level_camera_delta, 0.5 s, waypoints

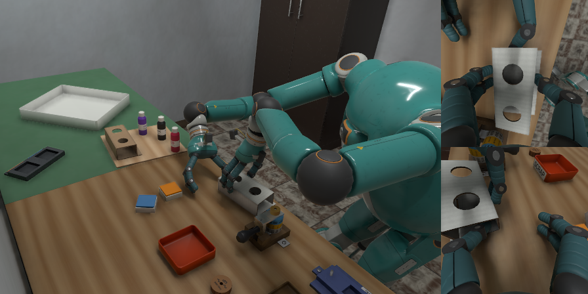R -1 608 814, 23 59 -77, -92 -12 -37, 79, tips 0 -49 145, 12 47 147, -12 47 147. L 80 588 808, -22 97 8, 74 11 66, 63, tips 0 39 145, 12 -42 147, -12 -40 147. Base. Camera 630, 2 51 86, 100 -5 0

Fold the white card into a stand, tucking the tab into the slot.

R501520502501500506504t500497501i500500500m500500500 L488504506502529498491t500499500i500504500m500502500 B500500500
